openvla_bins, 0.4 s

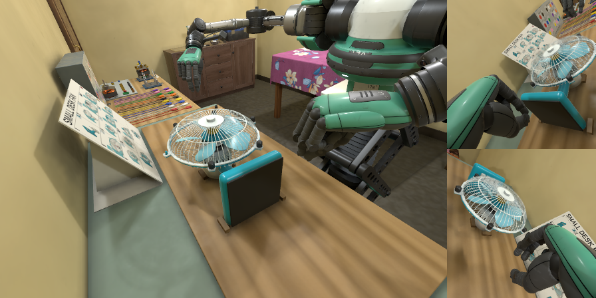R -96 -219 728, 3 93 37, -17 37 -92, 21, tips 15 29 124, 24 65 125, 6 65 125, -10 41 66, -21 39 60. L 137 4 340, -26 70 66, 89 44 -10, 0, tips 15 -40 123, 17 -52 125, 6 -44 68, -10 -41 60, -21 -40 55. Base. Camera 1246, -9 -82 -57

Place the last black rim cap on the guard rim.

148 113 206 143 114 129 57 128 128 128 128 128 128 128 128 128 128 128 128 128 128 128 123 114 152 119 137 108 0 128 128 128 128 128 128 128 128 128 128 128 128 128 128 128 128 128 128
